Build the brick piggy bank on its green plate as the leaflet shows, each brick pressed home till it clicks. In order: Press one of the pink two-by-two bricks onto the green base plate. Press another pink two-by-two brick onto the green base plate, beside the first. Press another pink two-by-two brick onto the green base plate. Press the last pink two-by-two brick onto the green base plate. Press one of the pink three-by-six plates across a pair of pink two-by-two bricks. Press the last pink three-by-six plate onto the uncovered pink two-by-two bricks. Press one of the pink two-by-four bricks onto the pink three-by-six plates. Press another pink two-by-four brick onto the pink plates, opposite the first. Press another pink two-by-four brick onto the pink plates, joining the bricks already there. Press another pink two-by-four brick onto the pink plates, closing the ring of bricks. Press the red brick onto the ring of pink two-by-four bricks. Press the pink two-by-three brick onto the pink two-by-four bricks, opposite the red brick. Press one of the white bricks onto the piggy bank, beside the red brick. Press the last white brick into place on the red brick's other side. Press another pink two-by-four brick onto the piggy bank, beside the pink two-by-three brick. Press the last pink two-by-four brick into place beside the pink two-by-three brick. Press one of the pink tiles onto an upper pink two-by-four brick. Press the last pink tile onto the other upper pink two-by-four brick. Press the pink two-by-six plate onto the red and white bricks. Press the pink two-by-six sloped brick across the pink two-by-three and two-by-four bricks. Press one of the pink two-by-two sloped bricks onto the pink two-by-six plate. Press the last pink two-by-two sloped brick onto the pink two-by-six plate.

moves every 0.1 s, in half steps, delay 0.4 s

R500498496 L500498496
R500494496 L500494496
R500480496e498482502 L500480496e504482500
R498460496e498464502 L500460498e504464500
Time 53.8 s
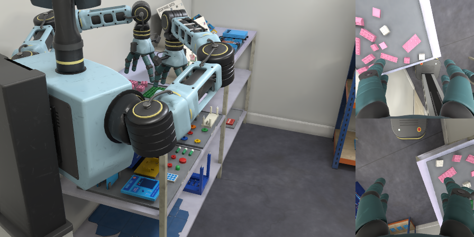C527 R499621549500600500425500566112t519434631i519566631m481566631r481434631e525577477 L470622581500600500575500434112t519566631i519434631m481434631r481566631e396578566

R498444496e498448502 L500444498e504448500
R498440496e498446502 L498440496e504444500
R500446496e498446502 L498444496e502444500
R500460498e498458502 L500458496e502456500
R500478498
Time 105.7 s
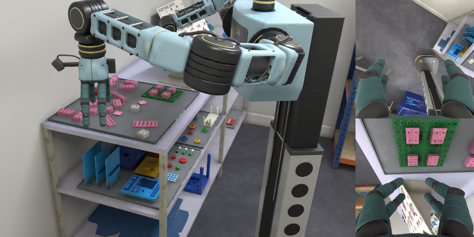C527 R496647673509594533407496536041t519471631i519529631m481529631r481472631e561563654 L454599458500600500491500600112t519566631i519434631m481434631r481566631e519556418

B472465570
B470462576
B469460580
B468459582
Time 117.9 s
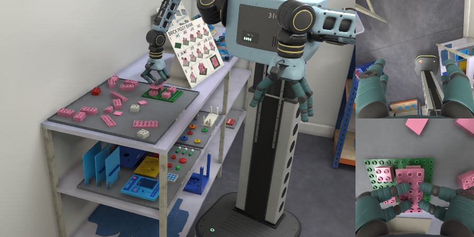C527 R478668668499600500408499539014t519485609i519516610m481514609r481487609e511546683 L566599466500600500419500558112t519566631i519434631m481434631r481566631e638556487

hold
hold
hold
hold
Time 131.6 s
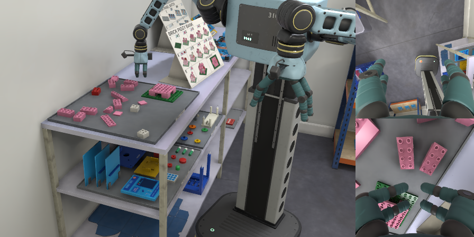C527 R456666686500600499503501600019t519482609i519517609m481517609r481483609e503548681 L566599466500600500419500558112t519566631i519434631m481434631r481566631e638556487

hold
hold
R503502501
hold
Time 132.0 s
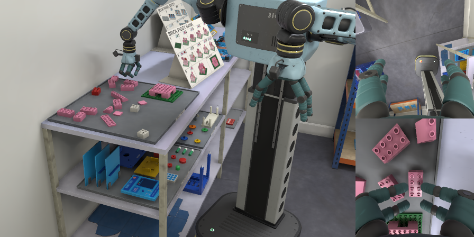C527 R445670694500600499541501591019t519482609i519517609m481517609r481483609e494559678 L566599466500600500419500558112t519566631i519434631m481434631r481566631e639556487

R503500501
hold
hold
R504510501
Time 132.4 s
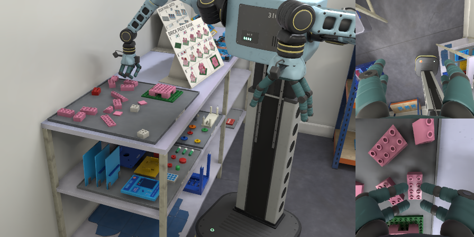C527 R445671694500600500542500591019t519482609i519517609m481517609r481483609e494559678 L566599466500600500419500558112t519566631i519434631m481434631r481566631e639556487

R504520499
R504526499500498500500
R502524499
hold
R503506501
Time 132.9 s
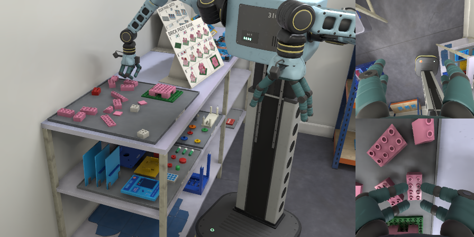C527 R445672694500600500542500591019t519482609i519517609m481517609r481483609e493560678 L566599466500600500419500558112t519566631i519434631m481434631r481566631e639556487

hold
hold
hold
R502500499t500505500i500495500m500495500r500505500
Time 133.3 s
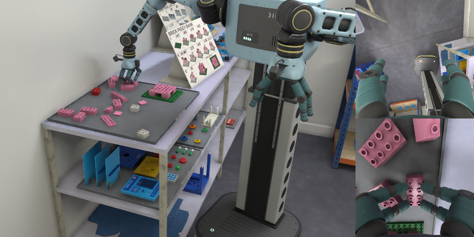C527 R445676694500600500541500591019t519482609i519517609m481517609r481483609e492563677 L566599466500600500419500558112t519566631i519434631m481434631r481566631e639556487

hold
Rt500505500m500495500
Rt500501499i500498499m500498499r500502499
Rt500503497i500495496m500495496r500505496
R504502499498502501500i500494496m500494496
Ri500494496m500494496r500506496
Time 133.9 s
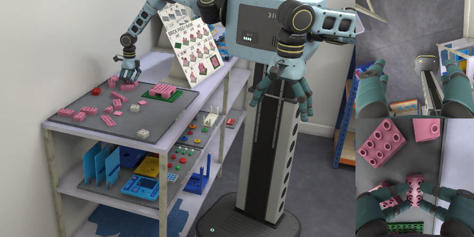C527 R445676694500600500541500591014t519485609i519516609m481515609r481485609e492563677 L566599466500600500419500558112t519566631i519434631m481434631r481566631e639556487

R504498499t500504498i500493496m500493496r500507496
R504482499t500505497i500493495m500493495r500507495
R508460497i500492495m500492495r500508495
R520432484i500491494m500491494r500509494
R539416465500498500500t500506496
